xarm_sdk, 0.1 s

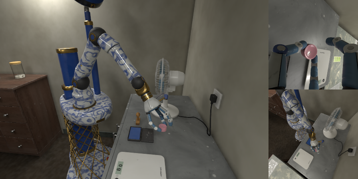R 612 207 930, 69 7 -72, 46 -82 36, 49, tips 0 -26 146, 36 21 147, -24 18 149. Camera 954 -238 1350, -73 56 -38, 61 79 -1
arm.set_servo_cartesian([612.1, 207.2, 930.4, 153.4, -36.8, 45.9])
arm.set_gripper_position(293)
arm.move_thumb(0.0, -25.9, 145.9)
arm.move_index(35.9, 21.4, 147.0)
arm.move_middle(-23.9, 17.7, 149.0)

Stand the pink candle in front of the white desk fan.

arm.set_servo_cartesian([560.1, 206.0, 953.1, 154.0, -36.8, 47.0])
arm.set_gripper_position(205)
arm.move_thumb(0.0, -19.8, 143.7)
arm.move_index(36.0, 21.4, 146.9)
arm.move_middle(-18.6, 11.0, 147.0)
